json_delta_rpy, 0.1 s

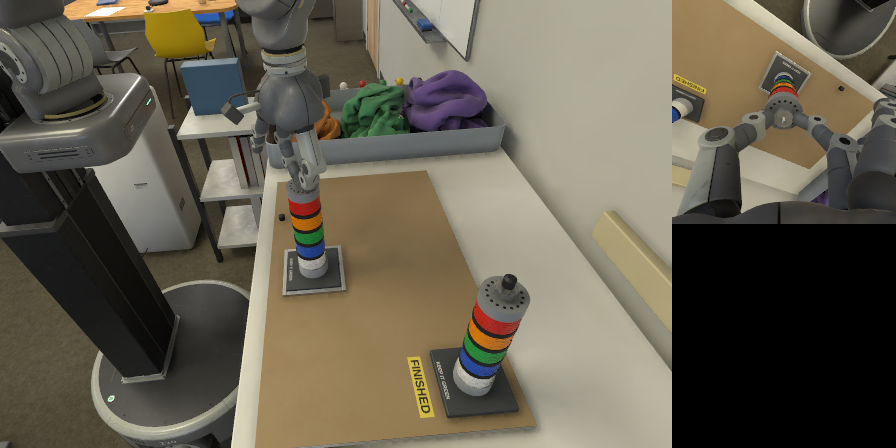R 495 -220 262, 0 0 -100, -42 91 0, 22, tips 0 -25 176, 30 117 163, 0 21 178, -30 117 163. Base. Camera 520 -766 626, 4 75 -67, 99 -10 -5

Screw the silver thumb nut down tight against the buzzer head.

{"arm": {"rotation": {"roll": 0.0, "pitch": 0.1, "yaw": -11.2}, "grip": 0.05, "index": {"index_x": 0.0, "index_y": -1.6, "index_z": 1.2}, "ring": {"ring_x": 0.0, "ring_y": -1.7, "ring_z": 1.3}}}
